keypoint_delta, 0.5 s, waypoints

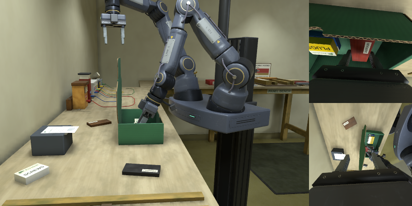R -186 -51 1142, 6 98 -19, 96 0 29, 66. L -63 304 961, -47 88 -5, 9 0 -100, 54. Base. Camera 351, 0 20 98, 100 -1 0

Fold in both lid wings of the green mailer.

R499501500 L500502500502500484497499518 B500500500
